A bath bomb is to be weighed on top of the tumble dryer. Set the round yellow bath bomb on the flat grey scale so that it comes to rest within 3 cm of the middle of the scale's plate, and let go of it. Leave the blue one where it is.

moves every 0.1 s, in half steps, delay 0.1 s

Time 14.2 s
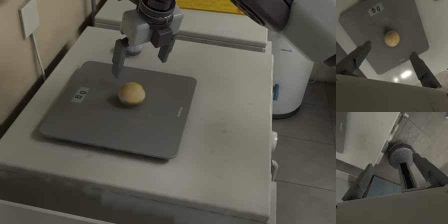C538 R577603440500600500584500554104e638532443 L489624440482595525581500558104e529545366

hold
hold
hold
hold
hold
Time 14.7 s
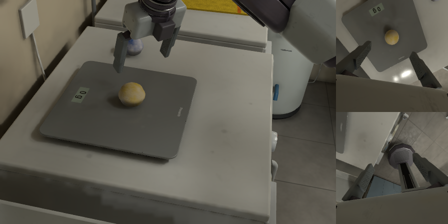C538 R576603441500600500584500554104e638532442 L490621440482595525581500558104e529544365

hold
hold
hold
hold
hold
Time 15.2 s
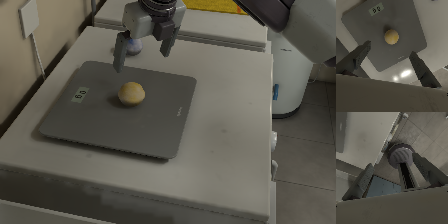C538 R577603440500600500584500554104e638532442 L490621440482595525581500558104e529544365

hold
